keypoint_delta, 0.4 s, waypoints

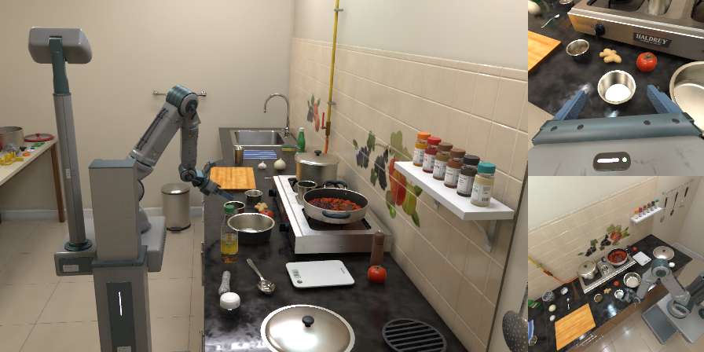R -161 728 1936, 65 60 46, 57 0 -82, 110. Base. Camera 861, 1 31 95, 100 -3 0

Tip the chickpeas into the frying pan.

R488458492497501504502501496 B500500500
